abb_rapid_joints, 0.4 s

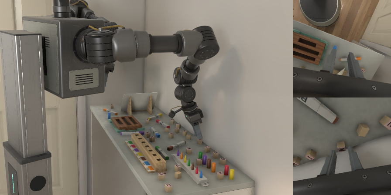R joints 95 22 -134 98 -53 -21 -165, 566 -268 43, 31 -18 -93, 49 87 0, 29. L joints 113 38 -122 126 -69 14 163, 398 281 194, -17 3 -99, 17 99 0, 29. Torso joints 826. Base. Camera -524 -1244 597, 60 75 -26, 78 -62 3
T_ROB_R: MoveAbsJ [95.2,22.1,-134.2,98.4,-52.9,-21.1,-165.3], vmax, fine, tool0;
T_ROB_R: g_MoveTo 29.1;
T_ROB_L: MoveAbsJ [113.3,38.5,-122.2,126.0,-68.6,14.3,163.0], vmax, fine, tool0;
T_ROB_L: g_MoveTo 28.6;
Set_torso [825.7];
Set_base [0.0,0.0,0.0];

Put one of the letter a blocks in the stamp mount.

T_ROB_R: MoveAbsJ [93.5,22.4,-134.9,97.4,-50.1,-22.8,-169.3], vmax, fine, tool0;
